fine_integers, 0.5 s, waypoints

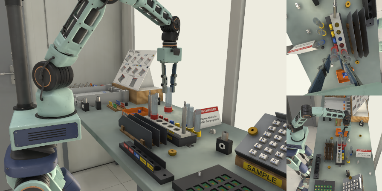R 517 -12 196, 1 0 -100, -100 -8 -1, 30. Base. Camera -27 -887 383, 42 88 -21, 90 -43 0
51699,-1245,19595,-23050,21259,-37,2976,0,0,0

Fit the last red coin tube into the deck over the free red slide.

46749,-2056,18037,-23076,21297,2,2517,-15,0,0
